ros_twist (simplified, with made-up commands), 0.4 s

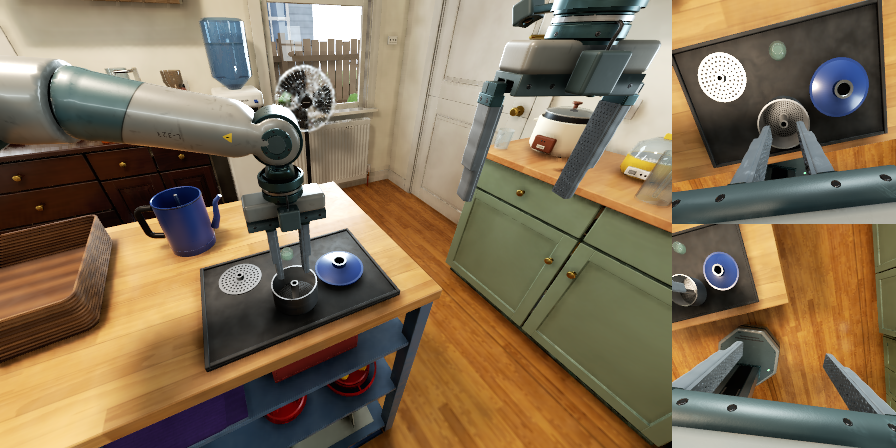R 449 -268 300, 0 0 -100, 0 -100 0, 128. L 520 59 97, 0 0 -100, 30 -95 0, 40. Base. Camera 143 -6 467, 82 -4 -58, -5 -100 0

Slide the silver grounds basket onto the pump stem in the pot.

right_twist: {linear: {x: 0.000, y: 0.000, z: 0.000}, angular: {x: 0.00, y: 0.00, z: 0.00}}
right_gripper: {position: 0.128}
left_twist: {linear: {x: 0.000, y: 0.003, z: -0.090}, angular: {x: 0.00, y: 0.00, z: 0.00}}
left_gripper: {position: 0.040}
cmd_vel: {linear: {x: 0.000, y: 0.000}, angular: {z: 0.000}}
